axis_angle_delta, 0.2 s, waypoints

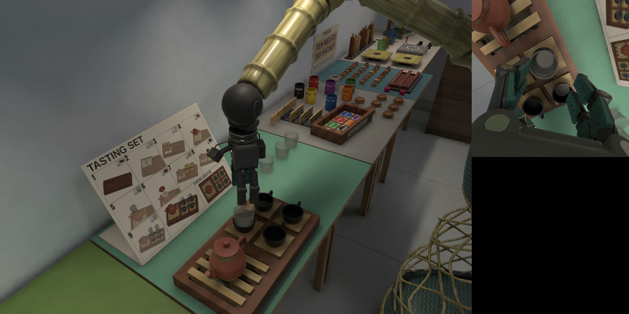R 776 143 913, 1 -1 -100, 31 -95 1, 66. Camera 679 811 1460, 14 -82 -56, -99 -14 -4

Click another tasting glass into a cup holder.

position: -0.6 -4.9 2.0; rotation: 0.08 0.98 -0.15 0.2; gripper: 7.0
